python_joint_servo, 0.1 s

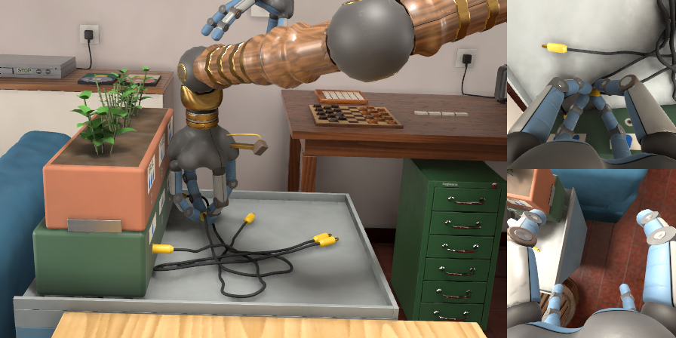R joints 61 76 -79 113 69 -79 164, 746 -268 310, 44 21 -87, -33 -87 -37, 195, tips 0 -110 179, 109 0 179, 0 109 179, -109 0 179. L joints 32 73 -100 80 80 -72 1, 749 105 41, -1 -13 -99, -66 75 -9, 20, tips 0 22 178, 14 1 175, 2 -18 177, -17 -3 177. Torso joints 361. Camera 495 1308 510, 13 -95 -30, -99 -14 3
right.servo_j([1.069, 1.323, -1.379, 1.980, 1.201, -1.374, 2.864])
right.gripper.move(0.195)
right.move_thumb(0.000, -0.110, 0.179)
right.move_index(0.109, 0.000, 0.179)
right.move_middle(0.000, 0.109, 0.179)
right.move_ring(-0.109, 0.000, 0.179)
left.servo_j([0.554, 1.277, -1.740, 1.397, 1.392, -1.263, 0.018])
left.gripper.move(0.020)
left.move_thumb(0.000, 0.022, 0.178)
left.move_index(0.014, 0.001, 0.175)
left.move_middle(0.002, -0.018, 0.177)
left.move_ring(-0.017, -0.003, 0.177)
torso.move(0.361)

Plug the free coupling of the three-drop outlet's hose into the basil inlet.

left.servo_j([0.591, 1.273, -1.718, 1.447, 1.391, -1.263, 0.127])
left.gripper.move(0.006)
left.move_thumb(0.000, 0.015, 0.175)
left.move_index(0.010, 0.000, 0.172)
left.move_middle(0.000, -0.009, 0.172)
left.move_ring(-0.009, 0.000, 0.172)
